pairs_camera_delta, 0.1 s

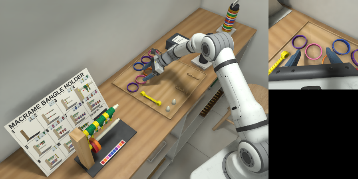R 61 -93 1335, -71 47 53, -2 -76 65, 81. Base. Camera 1015, 0 -65 -76

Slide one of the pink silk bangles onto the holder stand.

position x=-2 y=+4 z=+4 rotation rx=+0.0 ry=+0.0 rz=+0.1 | base forward=+0 left=+0 turn_left=+0.0
